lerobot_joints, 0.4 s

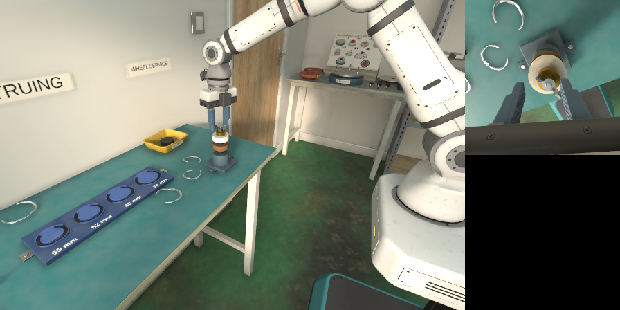R joints -1 35 84 0 61 -156, 665 8 156, 1 0 -100, -40 -92 0, 44. Torso joints 449. Base. Camera 295 647 460, 39 -78 -49, -89 -45 1
{"j1.pos": -0.8, "j2.pos": 35.1, "j3.pos": 83.7, "j4.pos": 0.1, "j5.pos": 60.7, "j6.pos": -155.6, "grip.pos": 40, "t1.pos": 448.6, "forward.pos": 0.0, "left.pos": 0.0, "turn_left.pos": 0.0}

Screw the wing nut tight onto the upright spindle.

{"j1.pos": 0.0, "j2.pos": 35.0, "j3.pos": 83.7, "j4.pos": 0.2, "j5.pos": 61.2, "j6.pos": -161.0, "grip.pos": 40, "t1.pos": 448.6, "forward.pos": 0.2, "left.pos": 0.0, "turn_left.pos": 0.0}
